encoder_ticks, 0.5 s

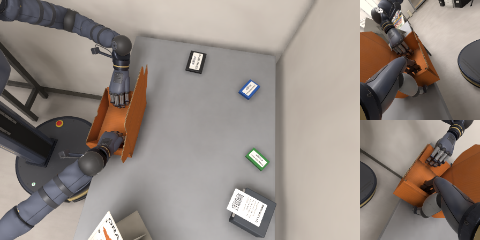R joints 51 35 -70 95 85 -58 -44, 470 -46 817, 0 4 -100, -1 100 4, 40, tips 15 19 124, 21 74 126, 4 74 126, -13 75 122, -28 77 109. L joints 21 37 -25 103 79 -82 -57, 444 160 833, 0 -9 -100, -3 100 -9, 39, tips 16 -21 124, 21 -74 125, 4 -76 125, -13 -76 121, -27 -75 109. Torso joints 698. Base. Camera 762 -294 1732, -5 41 -91, 98 18 2
2627,2446,1256,3125,3011,1387,1542,40,15,19,124,21,74,126,4,74,126,-13,75,122,-28,77,109,2288,2471,1760,3220,2946,1120,1396,39,16,-21,124,21,-74,125,4,-76,125,-13,-76,121,-27,-75,109,698,0,0,2048

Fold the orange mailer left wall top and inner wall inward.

2627,2443,1254,3121,3007,1386,1544,25,15,24,124,22,74,125,5,73,125,-13,75,122,-28,77,109,2294,2471,1747,3221,2925,1117,1405,17,16,-28,123,21,-67,125,4,-71,125,-13,-76,121,-27,-69,109,698,0,0,2048
